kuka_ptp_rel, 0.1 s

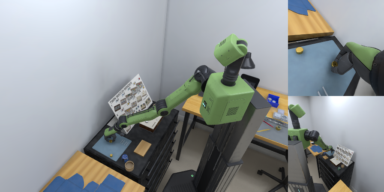R joints 35 9 37 -36 11, 650 -268 901, 0 0 -100, 97 -24 0, 10, tips 15 28 124, 15 62 125, 6 44 68, -10 41 60. Torso joints 926. Base. Camera 637 688 2147, -18 -73 -66, -97 22 2

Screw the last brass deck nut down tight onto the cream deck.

PTP_REL {A1 -0.55, A2 0.03, A3 1.54, A4 -0.99, A5 0.08}
GRIP(0.0)
SET_middle({middle_x 0.0, middle_y 0.0, middle_z -1.0})
SET_ring({ring_x 0.0, ring_y 1.0, ring_z -1.6})
